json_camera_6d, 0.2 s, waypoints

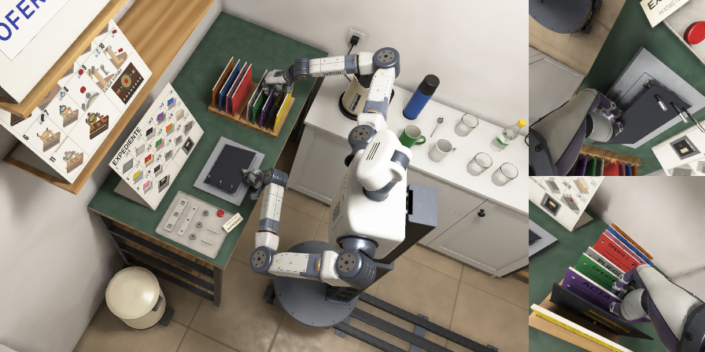R 31 -361 1940, -10 45 89, -92 -38 10, 10, tips 15 34 124, 23 59 126, 6 59 125, -10 41 66, -21 39 59. L -84 -16 1859, -72 -48 51, -21 -55 -81, 0, tips 15 -40 124, 24 -51 125, 6 -52 124, -10 -43 56, -22 -42 51. Camera 1703, 10 -45 -89
{"right": {"position": [0.031, -0.361, 1.940], "rotation": [-0.383, 0.804, -0.455, -0.919, -0.383, 0.096], "gripper": 0.010, "thumb": [0.015, 0.034, 0.124], "index": [0.023, 0.059, 0.126], "middle": [0.006, 0.059, 0.125], "ring": [-0.010, 0.041, 0.066], "little": [-0.021, 0.039, 0.059]}, "left": {"position": [-0.084, -0.016, 1.859], "rotation": [-0.666, 0.687, -0.290, -0.209, -0.545, -0.812], "gripper": 0.000, "thumb": [0.015, -0.040, 0.124], "index": [0.024, -0.051, 0.125], "middle": [0.006, -0.052, 0.124], "ring": [-0.010, -0.043, 0.056], "little": [-0.022, -0.042, 0.051]}}

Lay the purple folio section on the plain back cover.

{"right": {"position": [0.031, -0.361, 1.940], "rotation": [-0.383, 0.804, -0.455, -0.919, -0.383, 0.096], "gripper": 0.010, "thumb": [0.015, 0.034, 0.124], "index": [0.023, 0.059, 0.126], "middle": [0.006, 0.060, 0.125], "ring": [-0.010, 0.041, 0.065], "little": [-0.022, 0.040, 0.059]}, "left": {"position": [-0.085, -0.016, 1.859], "rotation": [-0.666, 0.687, -0.291, -0.209, -0.546, -0.812], "gripper": 0.000, "thumb": [0.021, -0.079, 0.100], "index": [0.016, -0.025, 0.111], "middle": [0.005, -0.035, 0.114], "ring": [-0.010, -0.043, 0.055], "little": [-0.021, -0.042, 0.051]}}
